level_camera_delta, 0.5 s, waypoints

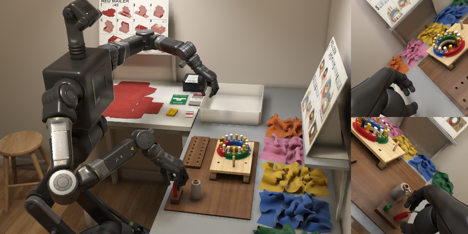R -49 941 1292, 0 100 0, 100 0 -5, 28, tips 15 25 124, 23 68 126, 6 68 125, -10 40 66, -21 39 59. L 110 828 1820, 0 100 0, -92 0 39, 20, tips 15 -29 124, 24 -64 125, 6 -65 125, -10 -40 66, -21 -39 60. Base. Camera 1039, -2 46 89, 100 5 0

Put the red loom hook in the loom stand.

R500521502501500500491t500506499i500495499m500495499r500500499l500500499 L500500501500500500501t500500500i500500500m500500500r500500500l500500499 B500500500
